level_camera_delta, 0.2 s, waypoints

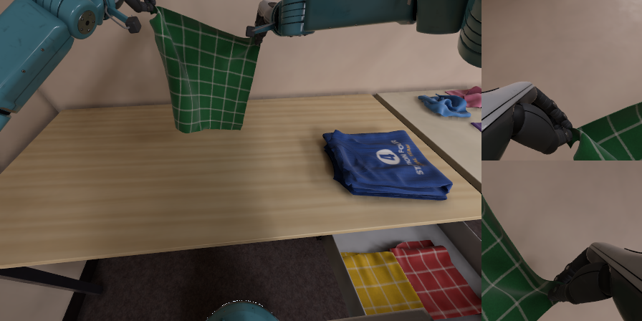R 52 169 633, -19 80 57, -7 -59 80, 0, tips 17 42 126, 22 51 126, 7 46 125. L -226 84 594, 17 57 80, -11 82 -56, 0, tips 13 -42 123, 19 -54 125, 4 -53 124. Base. Head -6 49. Camera 1329, 0 75 66, 100 0 0

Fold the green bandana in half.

R511489510512505493500t501532485i497477489m498493496 L501515513500496500500t505478490i500517492m500507497 B500500500
